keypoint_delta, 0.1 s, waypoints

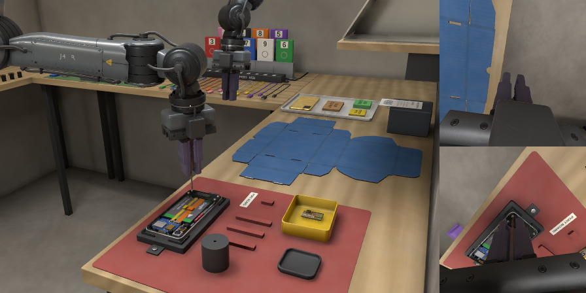R -66 350 762, 0 100 -1, 90 0 43, 12. L 20 299 1120, -8 99 -15, -90 0 44, 10. Base. Camera 426, -1 37 93, 100 2 0

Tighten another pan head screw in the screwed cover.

R500500499514501502487501500 L499500500497500501505500497 B500499500
